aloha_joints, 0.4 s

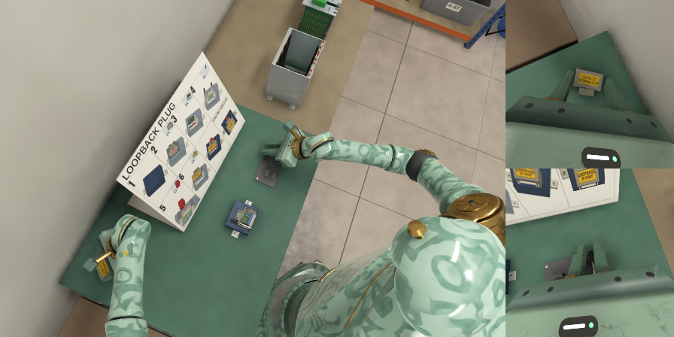R joints 37 35 -50 103 45 -61 -141, 553 -129 32, 62 36 -70, 50 -86 0, 15. L joints 67 50 -77 81 76 -111 -27, 534 456 40, 10 56 -82, 99 -15 2, 57. Torso joints 333. Base. Camera 251 279 1075, 24 -29 -93, -61 -79 9
[1.170, 0.865, -1.351, 1.418, 1.328, -1.933, -0.469, 0.52, 0.651, 0.618, -0.877, 1.796, 0.793, -1.071, -2.458, 0.14, 0.333, 0.000, 0.000, 0.000]

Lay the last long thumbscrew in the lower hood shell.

[1.170, 0.865, -1.351, 1.418, 1.328, -1.933, -0.469, 0.52, 0.647, 0.619, -0.878, 1.792, 0.787, -1.060, -2.461, 0.14, 0.333, 0.000, 0.000, 0.000]
